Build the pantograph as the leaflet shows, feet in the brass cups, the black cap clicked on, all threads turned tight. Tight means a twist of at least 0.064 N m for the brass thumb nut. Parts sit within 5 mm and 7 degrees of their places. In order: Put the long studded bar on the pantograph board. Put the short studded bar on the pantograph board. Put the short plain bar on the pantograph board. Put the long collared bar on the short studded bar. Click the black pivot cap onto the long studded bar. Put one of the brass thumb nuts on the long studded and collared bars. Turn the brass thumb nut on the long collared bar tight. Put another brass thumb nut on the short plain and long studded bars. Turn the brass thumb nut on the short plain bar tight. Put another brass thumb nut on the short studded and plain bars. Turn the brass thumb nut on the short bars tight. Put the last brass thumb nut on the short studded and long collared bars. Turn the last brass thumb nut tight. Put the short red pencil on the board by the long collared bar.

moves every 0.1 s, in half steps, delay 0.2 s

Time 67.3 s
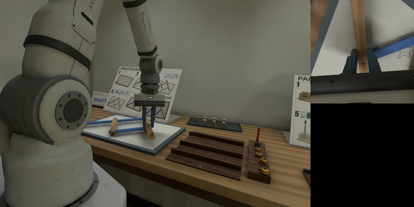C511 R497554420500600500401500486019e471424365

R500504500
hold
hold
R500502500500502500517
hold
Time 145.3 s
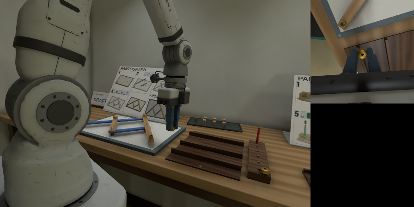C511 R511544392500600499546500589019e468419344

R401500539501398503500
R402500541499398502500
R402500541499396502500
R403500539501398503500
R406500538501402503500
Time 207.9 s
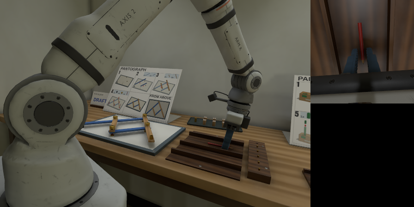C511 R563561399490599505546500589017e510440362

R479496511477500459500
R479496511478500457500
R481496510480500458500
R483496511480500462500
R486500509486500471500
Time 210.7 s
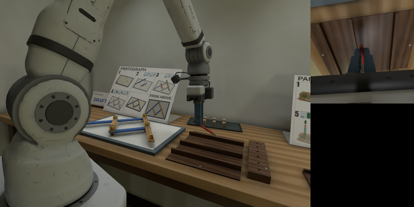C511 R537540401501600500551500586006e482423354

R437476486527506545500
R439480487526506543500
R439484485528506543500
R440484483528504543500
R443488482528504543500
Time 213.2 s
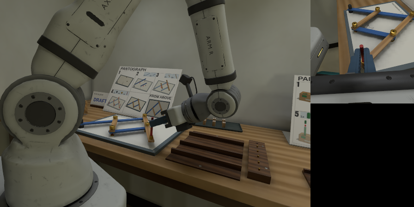C511 R501542391429545554560500580006e505432346

R500506500
hold
hold
hold
R500500500500500500534
hold
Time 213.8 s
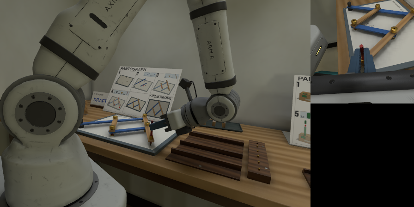C511 R501544391429545554560500580006e506433347

hold
hold
hold
hold
R507494494
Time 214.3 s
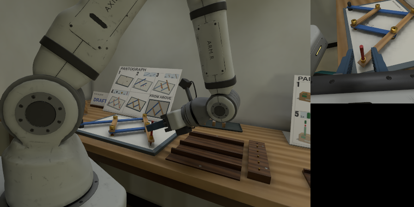C511 R501544391429545554560500580040e506433347

R519486484
R531466476494500493500
R534442473486500482500
R531424476480500473500
R528420479477500470500
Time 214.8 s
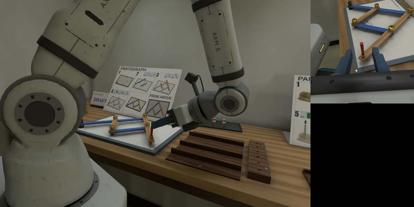C511 R508534385434555550560500580040e498427342

R524432483480500473500
R516450487484500481500
R509470493491500490500
R505488498
hold
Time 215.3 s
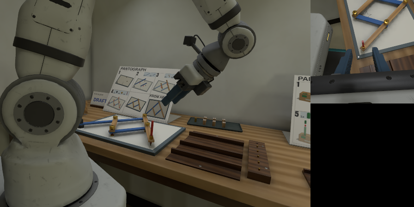C511 R512520382446573542561500579040e475419336

R500500500500500500500
hold
hold
hold
hold
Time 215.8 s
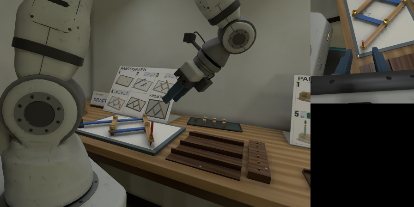C511 R512520382446573542561500579040e475419336

hold
hold
hold
hold
hold
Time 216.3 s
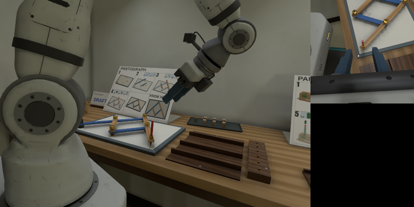C511 R512520382446573542561500579040e475419336

hold
hold
hold
hold
hold
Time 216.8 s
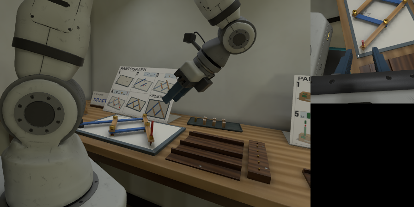C511 R512520382446573542561500579040e475419336

done
